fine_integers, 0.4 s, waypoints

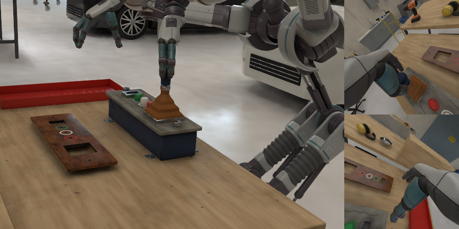R 822 -18 290, 0 0 -100, 100 0 0, 119, tips 21 -14 152, 30 130 154, 6 130 155. L 658 267 261, 0 0 -100, -27 -96 0, 52, tips 21 -22 153, 30 -94 155, 6 -94 154. Base. Camera 1107 1714 606, -30 -90 -31, -95 30 6
82176,-1755,29023,-22215,-22210,35,11900,2128,-1357,15191,2995,12958,15361,573,13026,15452,65820,26750,26050,31115,-4257,-32,5194,2076,-2190,15288,3014,-9450,15451,555,-9397,15404,0,0,0

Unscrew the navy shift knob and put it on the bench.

82154,-1682,29023,-22225,-22218,45,11900,2125,-1353,15192,2996,12954,15362,572,13023,15453,65599,26591,26088,26472,-16938,25,5207,2118,-2079,15290,3011,-9443,15449,555,-9397,15504,-15,7,1
